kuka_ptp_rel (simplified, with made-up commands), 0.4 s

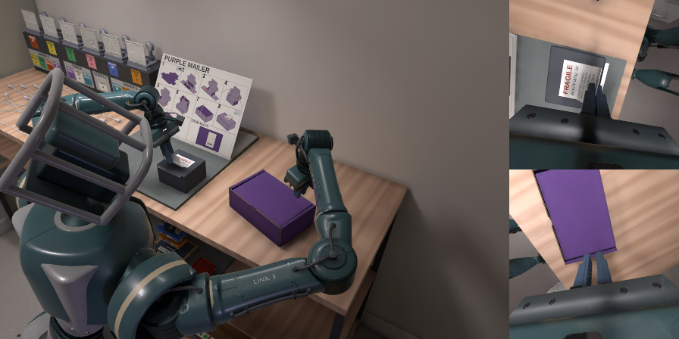R joints 103 38 -84 85 -78 88 -36, 538 -148 1024, 15 24 -96, 99 -10 13, 11. L joints 117 70 -103 116 -70 84 -33, 402 266 985, 8 -24 -97, -98 -21 -3, 0. Torso joints 315. Base. Camera -134 -613 1726, 57 54 -61, 70 -71 2

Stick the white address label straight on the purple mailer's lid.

R: PTP_REL {A1 -0.05, A2 0.01, A3 -0.02, A4 0.02, A5 -0.03, A6 -0.05, A7 -0.01}
L: PTP_REL {A1 0.70, A2 0.12, A3 -0.27, A4 0.22, A5 0.76, A6 0.49, A7 0.23}
L: GRIP(0.0)
